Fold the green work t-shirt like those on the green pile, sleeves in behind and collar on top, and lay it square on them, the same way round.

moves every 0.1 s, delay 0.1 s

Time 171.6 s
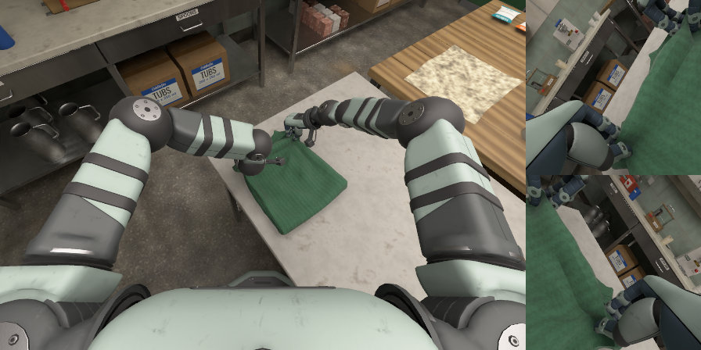C562 R524669375498600502423497563004t513524605i518541605m503540605r489537602e565577309 L486670348499600503535503406003t513475605i518459605m503459607r489461602e450578310 E500562

R501486498 L500485498
R500487498 L500486498
R500489498 L500488499e504488501
R500490498 L499490498e505488501
R500493498 L499493498e503493501
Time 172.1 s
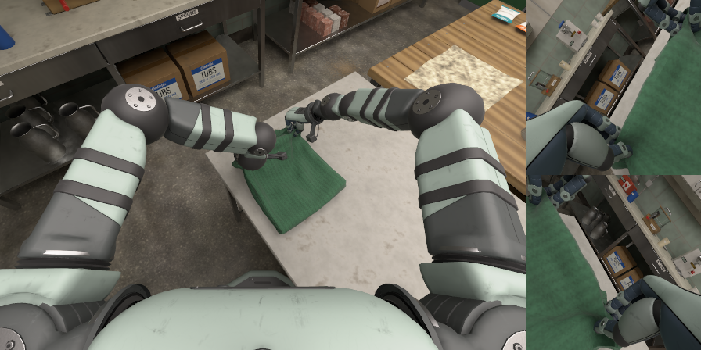C562 R524663375498600503423496563004t513524605i518541605m503540605r489537602e566571308 L486663347498600503536503407003t513475605i518459605m503459607r489461602e451572310 E500562

Le501499501
hold
hold
hold
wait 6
R499494499501500500500 L500494499501501500500e502495500
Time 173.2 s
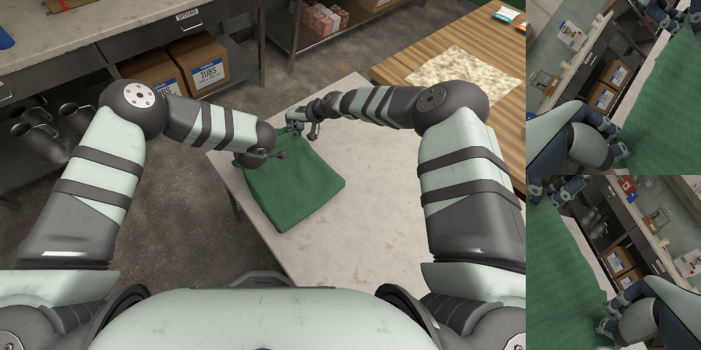C562 R524661375498600503423496563004t513524605i518541605m503540605r489537602e567569308 L486661347498600503536503407003t513475605i518459605m503459607r489461602e451570310 E500562

R499489499502500501500 L500489499502501501500e507488499
R500485498 L499485498502500502500e508485498
R500482498502500501500 L499483498502499502500e509483497
R500480499503500502500 L499481499503500502500e511477495
R500479499503500502500 L499479499503500502500e512476494
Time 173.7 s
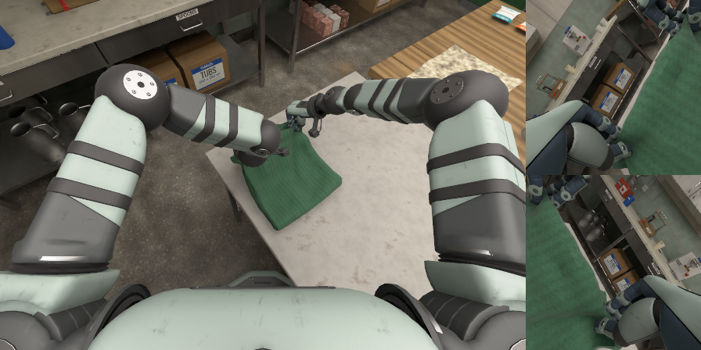C562 R524655375496600505422494563004t513524605i518541605m503540605r489537602e569565307 L486655347496600505535506407003t513475605i518459605m503459607r489461602e454563309 E500562

R500478499503500502500 L500477499503500502500e511476493
R500477499503500502500 L500477499503500502500e511477492
R499476499503500502500t505542477 L499477499503500502500e510477491
R499476499503500502500e509491495 L499477498503500502500e507482493
R499477499503500502500 L499478498503500502500e504485494
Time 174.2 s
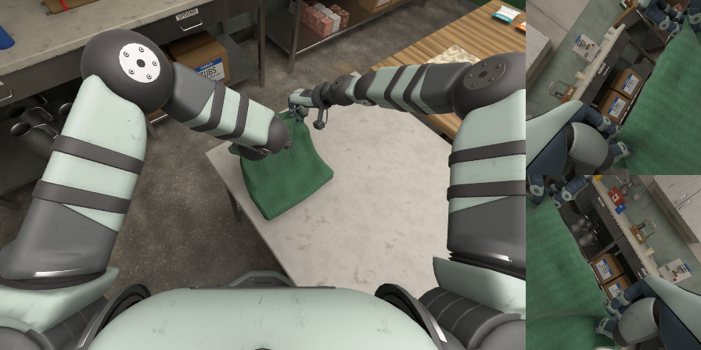C562 R524642375492599512423487562004t513525605i518541605m503541605r489537602e573557305 L486642348492599511535514407003t513474605i518458605m503459607r489461602e461550304 E500562

R499479499502501502500 L499479499502500502500e505483492
R499480499502500502500 L499480499502500502500e508482490
R499482498502500502500 L499482499503500501500m502516490e506486492
R499485498502500502500 L499485498502500501500
R499487499502500501500 L499487498501500501500
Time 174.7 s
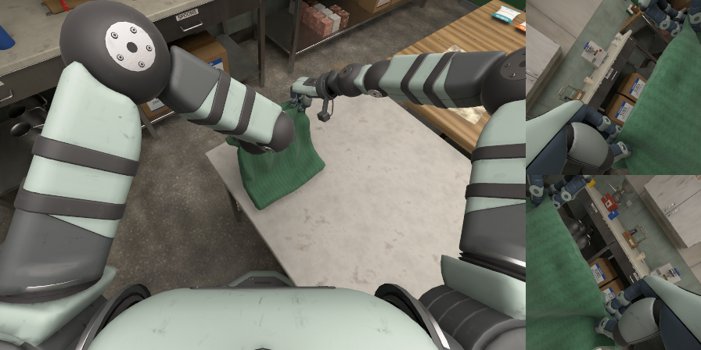C562 R524632375488598516424481562004t513525605i518541605m503541605r489537602e577551302 L485632348489598516534519408003t513474605i518458605m503459607r489461602e464541300 E500562

R499492499 L499493499501500501500
hold
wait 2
R499499499 L499499498
hold
hold
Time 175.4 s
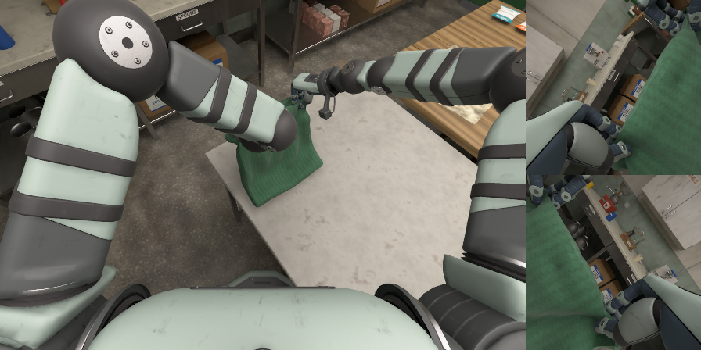C562 R524630375488598517424480561004t513525605i518541605m503541605r489537602e578549301 L485630348487598517534520408003t513474605i518458605m503459607r489461602e464539299 E500562

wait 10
R499498499 L499498499
R499494499501500500500 L499494499
R499489498501500501500 L499489498501500500500
R499486498501500501500 L498486498502500501500
R499484498502500501500 L499484498502500501500
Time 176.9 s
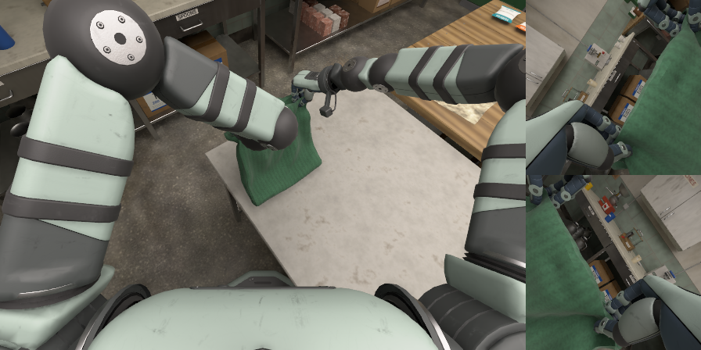C562 R524628375487598518424479561004t513525605i518541605m503541605r489537602e578548300 L486628348487598517534521408003t513474605i518458605m503459607r489461602e464537298 E500562

R500482499502501501500 L500483498502500501500e503489492
R500482498502501501500 L499483498e506486488
R500482498502500502500 L499482498502500501500
R500481498502500502500 L499481498502500502500
R500480499502500501500 L499481499502500502500
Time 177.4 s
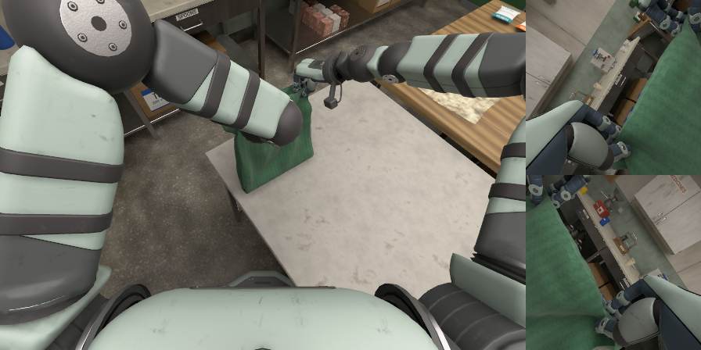C562 R524618375484596521425475561004t513525605i518541605m503541605r489537602e580544297 L485618348485597521533525409003t513474605i518458605m503459607r489461602e465530293 E500562

R500481499502500501500 L499481499502500501500
R500481498502500502500 L499480499502500501500
R500481498502500502500 L499481498503499502500
R500483498503500501500 L500483498503499502500
R500484498503500501500 L500485498503500502500e504492491
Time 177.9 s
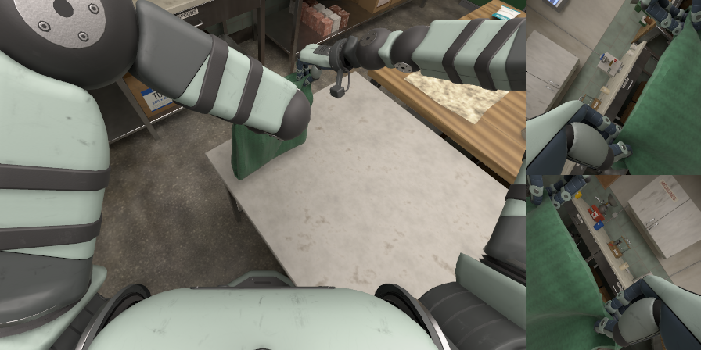C562 R524609375482595524425471560004t513525605i518541605m503541605r489537602e583539294 L486609348482595525533529410003t513474605i518458605m503459607r489461602e466525288 E500562

R501486498502501502500 L499486499502502501500e502492491
R501487497502503501500 L500488499502503501500
R501489496502505500500 L500489499502505500500
R501490496502507500500 L500489499502507500500
R502490495502508500500 L500490499502507499500
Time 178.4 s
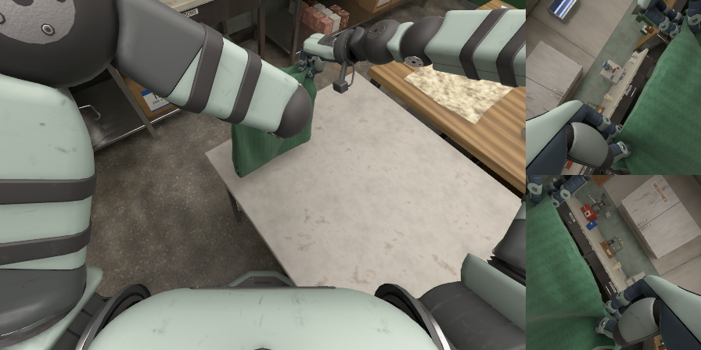C562 R525601375482594530429466562004t513525605i518541605m503541605r489537602e584535291 L486601348482594530527534410003t514474605i518458605m503459607r489461602e465520284 E500562

R504490494502507499500 L501491499502507499500
R506491493502507499500 L502491500502507499500
R506491492502508499500 L502491500502508500500
R506491491502508500500 L502491500502508500500
R506492490501507500500 L502492500501507499500
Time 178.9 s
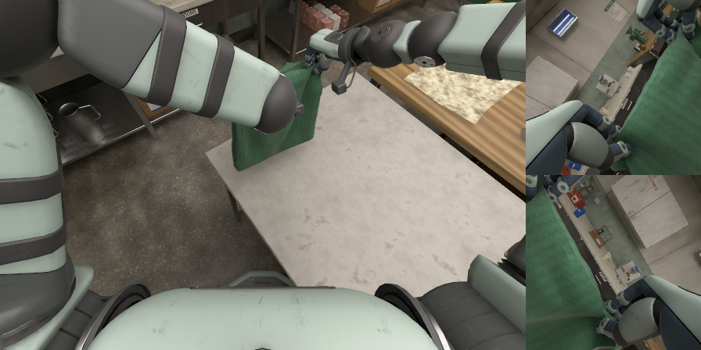C562 R529597372487593535438465570004t513525605i518541605m503541605r489537602e586530286 L488597349487593535515537408003t514474605i518458606m503459607r489461602e460517282 E500562

R507493490501507499500 L503493501501506499500
R508494490502507499500 L503494501502507500500
R508495490502506499500 L503495501502507500500
R508495490501506499500t506542477 L503495501502506499500
R508495490501506500500 L504496501501506499500
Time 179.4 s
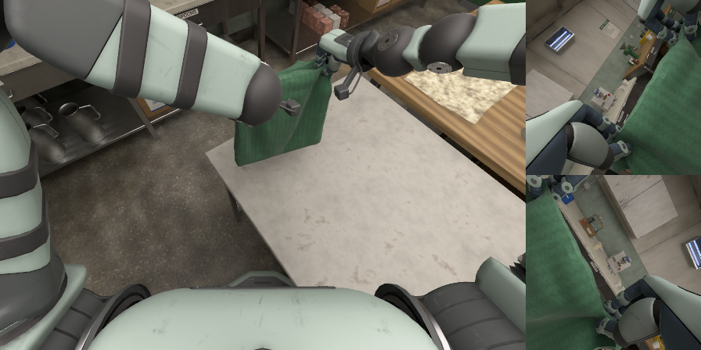C562 R533594368492592539446463576004t513525605i518541605m503541605r489537602e589526280 L490594350492592539504539408003t515474605i518457606m503459607r489461602e455515281 E500562

R508496490501506500500 L503496501501506500500
R507497490501505499500 L503497501501505500500
R507497491501505499500e505499495 L503498500501505499500
R507498491501505500500e505500496 L502498500501504499500
R506498492501504500500 L502498501501504500500
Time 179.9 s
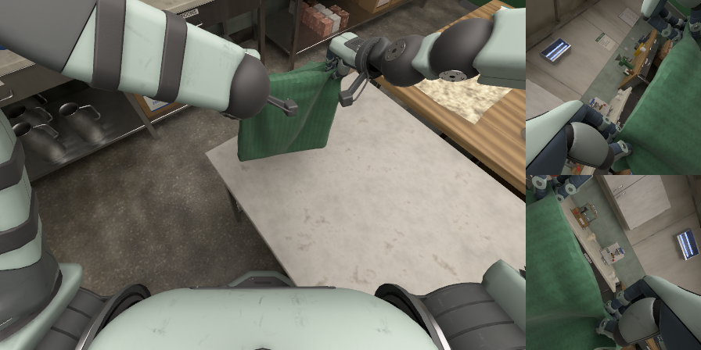C562 R538593363497591541454462580004t512525605i518541605m503541605r489537602e591524276 L493593352497591541495541409003t515473605i518457606m503459607r489461602e451515282 E500562

R506499492501504499500 L502499501501504500500
R505499493501504499500 L502499500501504499500
hold
R500499498
hold
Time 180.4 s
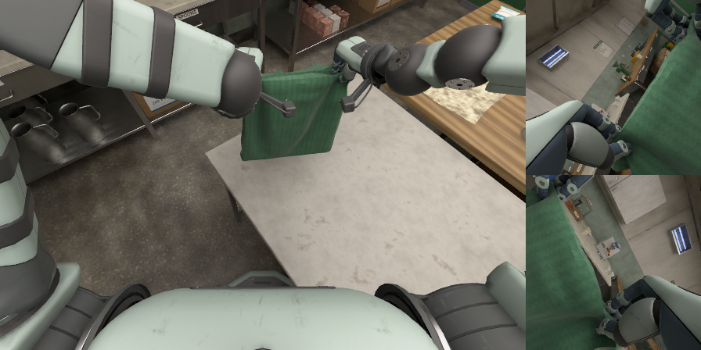C562 R541592360500590543459461583004t512525605i518541605m503541605r489537602e592523273 L494592353500591542490542410003t515473605i518457606m503459607r489461602e449515282 E500562

hold
hold
hold
hold
hold
hold
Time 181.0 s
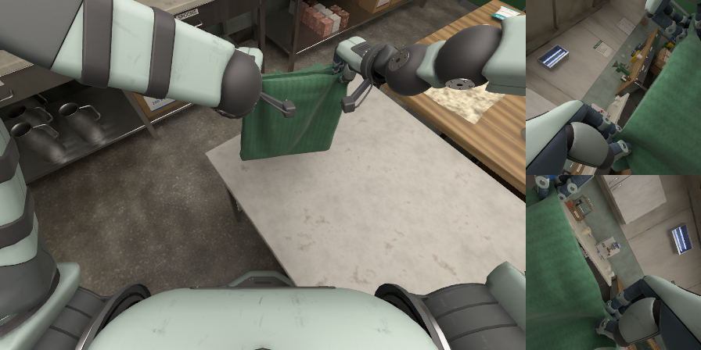C562 R541593360500591543459461583004t512525605i518541605m503541605r489537602e592523273 L494592353500591542490542410003t515473605i518457606m503459607r489461602e449515282 E500562

hold
hold
hold
hold
hold
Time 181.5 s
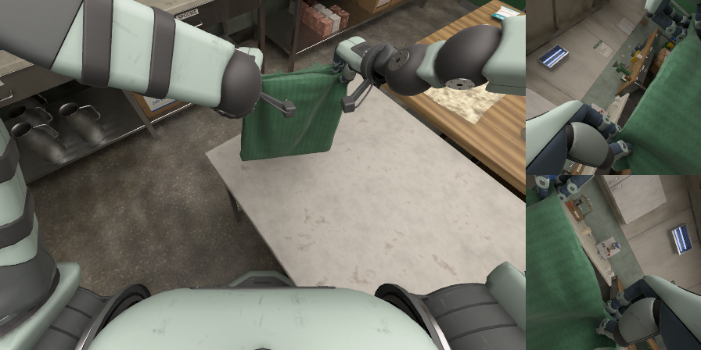C562 R541593360500591543459461583004t512525605i518541605m503541605r489537602e592523273 L494592353500591542490542410003t515473605i518457606m503459607r489461602e449515282 E500562

hold
hold
hold
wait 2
B498498496
B493492486
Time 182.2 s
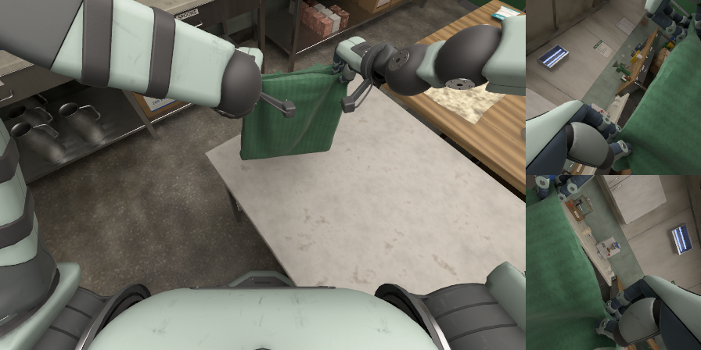C562 R541593360500591543459461583004t512525605i518541605m503541605r489537602e592523273 L494592353500591542490542410003t515473605i518457606m503459607r489461602e449515282 E500562

B486484471
B479476456
B472469444
B467464435
R503498496500500501500 B465461430
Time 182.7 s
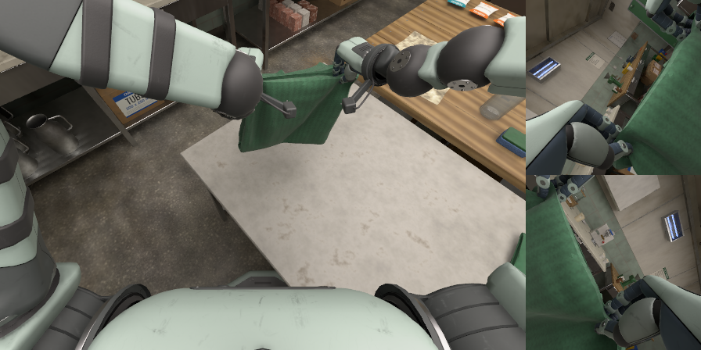C562 R542593359501591542459462583004t512525605i518541605m503541605r489537602e594523271 L495593352501591542490542410002t515473605i518457606m503459607r489461602e451515281 E500562

B465462429
R496499500 B465463431
B468467437
B473471446
L497499499500500500500 B480478459
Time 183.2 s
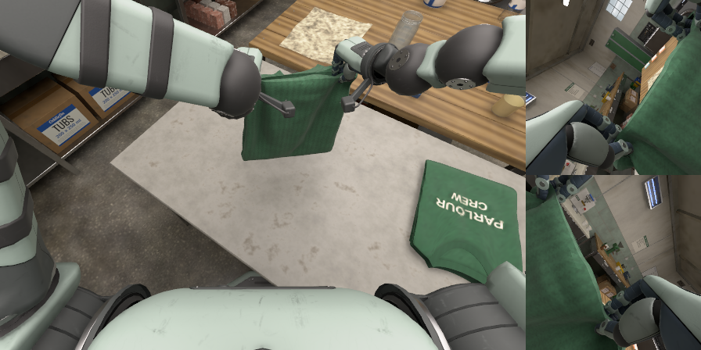C562 R541592360499591542459461583004t511524605i518541605m503541605r489537602e591523273 L494592352500591542490542410002t516473605i518457606m503459607r489462602e447515282 E500562

B487485473
B495493487
L495501502 B499494491
B498487481
B494475465
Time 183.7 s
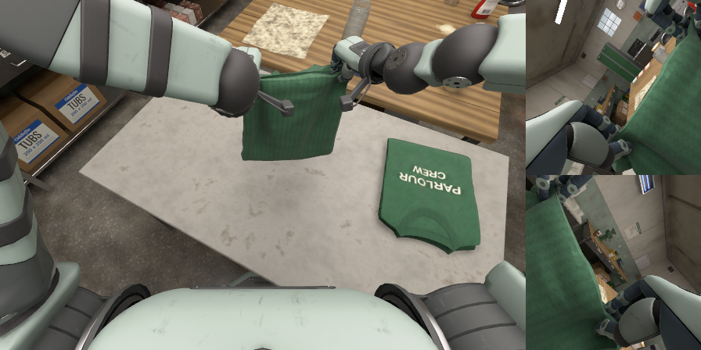C562 R540593361500591542459461583004t511524605i518540605m503541605r489537602e591523274 L493592353500591542490542410002t517473605i518457606m503460607r489462602e448515283 E500562

B491465451
B489456440
Lm502514491 B487451432
B486449429
B486450429
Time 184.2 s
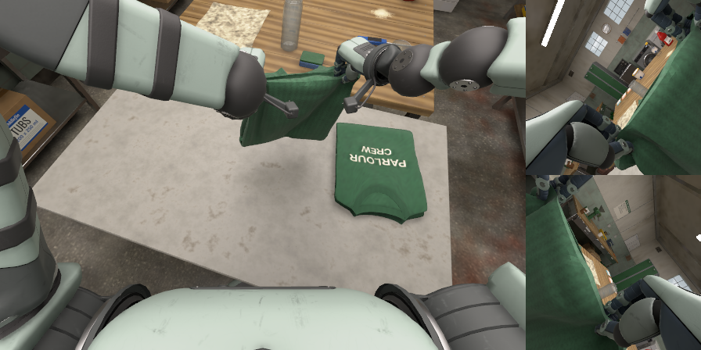C562 R542593360499591542459461583004t510524605i518540605m503541605r489537602e593523272 L495592352500591542489542410002t517473605i518457606m503460607r489462602e449515282 E500562

B488453433
B489458440
Lt501460477 B491464449
Rm502487493 B493473462
B496483475
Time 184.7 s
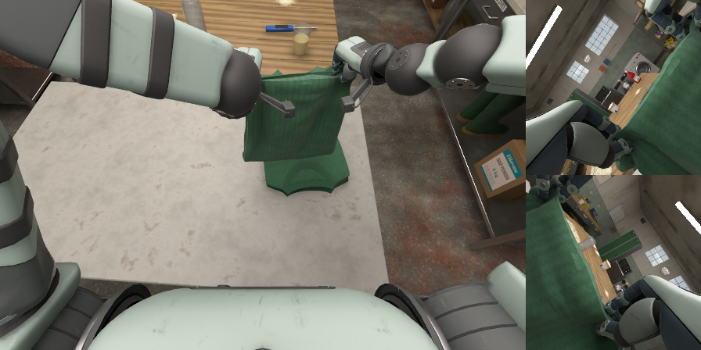C562 R540592360499591542459461583004t510524605i518540605m503541605r489538602e591523273 L494592352500591542490542410002t518473605i518457606m503460607r489462602e447515282 E500562

Ri496477486 Li495527484 B499493490
Rm502487492
Rt509544476
hold
Rm502486492
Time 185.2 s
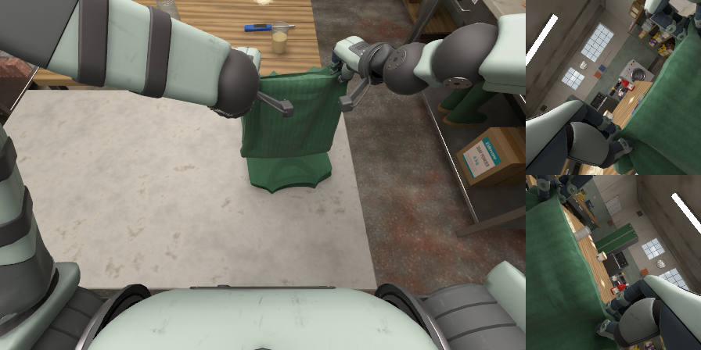C562 R540592360500591542459462583004t510524605i518539605m503540606r489538602e592523273 L494593353500591542490542410001t518472605i519457606m503460607r489462602e449515282 E500562

hold
hold
Rt509545476
hold
hold
